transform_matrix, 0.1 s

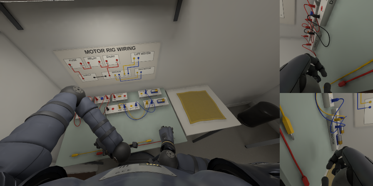R 278 -193 59, 20 -61 -76, 95 31 1, 9, tips 17 30 106, 18 64 108, 6 44 74, -10 40 66, -21 39 59. L 218 207 66, -30 56 -78, -91 -41 6, 5, tips 17 -32 107, 18 -62 108, 6 -43 74, -10 -40 66, -21 -39 59. Base. Camera 125 -4 676, 62 -2 -78, -4 -100 0
right matrix: -0.227 0.952 0.204 0.278 0.730 0.305 -0.611 -0.193 -0.644 0.010 -0.765 0.059; gripper: 0.009; thumb: 0.017 0.030 0.106; index: 0.018 0.064 0.108; middle: 0.006 0.044 0.074; ring: -0.010 0.040 0.066; little: -0.021 0.039 0.059
left matrix: 0.284 -0.911 -0.300 0.218 -0.724 -0.409 0.555 0.207 -0.628 0.060 -0.776 0.066; gripper: 0.005; thumb: 0.017 -0.032 0.107; index: 0.018 -0.062 0.108; middle: 0.006 -0.043 0.074; ring: -0.010 -0.040 0.066; little: -0.021 -0.039 0.059
base: 0.000 0.000 0.000

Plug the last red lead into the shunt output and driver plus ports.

right matrix: -0.218 0.951 0.221 0.268 0.685 0.310 -0.659 -0.195 -0.695 0.007 -0.719 0.041; thumb: 0.018 0.029 0.107; index: 0.017 0.064 0.108
left matrix: 0.317 -0.892 -0.323 0.200 -0.648 -0.453 0.613 0.220 -0.693 0.015 -0.721 0.045; gripper: 0.006; thumb: 0.017 -0.032 0.106; index: 0.018 -0.062 0.107; little: -0.021 -0.040 0.059
